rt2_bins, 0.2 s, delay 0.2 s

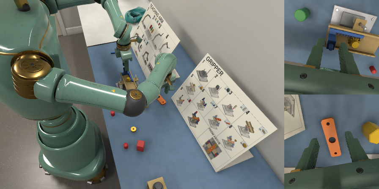R 560 -163 64, -1 0 -100, -97 -24 1, 50. L 427 26 127, 0 1 -100, 0 -100 -1, 29. Base. Camera 260 -754 847, 20 61 -77, 95 -31 0

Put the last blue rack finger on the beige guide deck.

0 128 128 128 128 128 128 140 139 158 137 128 127 123 160 128 128 128
